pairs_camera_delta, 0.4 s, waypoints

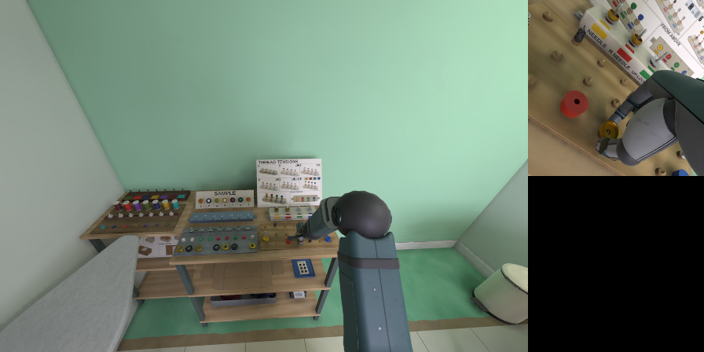R 177 322 880, 0 85 52, 2 -52 85, 11, tips 15 28 124, 15 64 125, 7 44 71. Camera 764, 0 -85 -52

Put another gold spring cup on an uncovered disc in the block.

position x=+6 y=-50 z=+16 rotation rx=+0.0 ry=+0.4 rz=+0.3 grip=-11 thumb thumb_x=+0 thumb_y=+7 thumb_z=-2 index index_x=+1 index_y=-8 index_z=-2 middle middle_x=+0 middle_y=+0 middle_z=-5
